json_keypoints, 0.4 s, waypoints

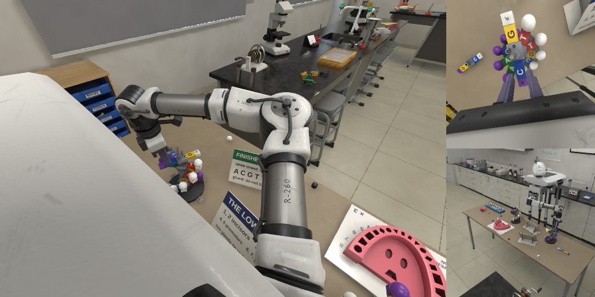R 425 510 196, 17 -3 -99, -30 -95 -2, 27. Base. Head 44 43. Camera 230 57 662, 53 51 -68, 69 -72 0
{"arm": {"points": [405.2, 514.0, 314.0, 432.4, 532.1, 196.2, 418.2, 487.6, 195.3]}, "base": [0.0, 0.0, 0.000], "head": [0.765, 0.750]}

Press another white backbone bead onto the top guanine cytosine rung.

{"arm": {"points": [447.2, 499.8, 333.1, 480.7, 531.4, 217.0, 468.8, 462.7, 215.8]}, "base": [0.0, 0.1, 0.000]}
